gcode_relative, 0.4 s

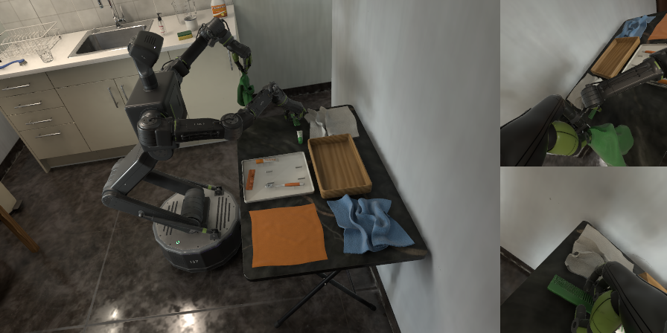R 625 98 20, 0 -1 -100, 100 8 0, 13, tips 17 27 107, 18 65 108, 7 44 64, -10 41 58, -22 41 53. L 411 142 295, -1 1 -100, -94 33 1, 0, tips 15 -43 124, 17 -57 127, 4 -42 123, -12 -47 122, -28 -49 109. Base. Camera 547 -1335 1029, -10 74 -66, 99 0 -15

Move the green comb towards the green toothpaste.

T1 G91 G1 X0.6 Y3.2 Z-10.8 A0.1 B0.3 C-0.8 S0.0
T2 G91 G1 X0.0 Y-0.3 Z0.1
